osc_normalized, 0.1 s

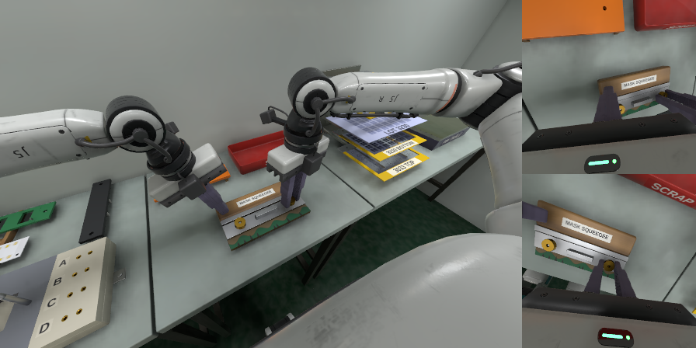R 362 -226 49, 0 0 -100, 22 -98 0, 24. L 414 -61 44, 1 -32 -95, 3 -95 32, 0. Base. Camera 143 -36 403, 65 -32 -69, -44 -90 0

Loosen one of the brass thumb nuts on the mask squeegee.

[0.000, 0.000, 0.000, 0.001, -0.001, 0.326, 0.69, 0.000, 0.000, 0.000, 0.000, 0.000, 0.000, 1.00, 0.000, 0.000, 0.000]
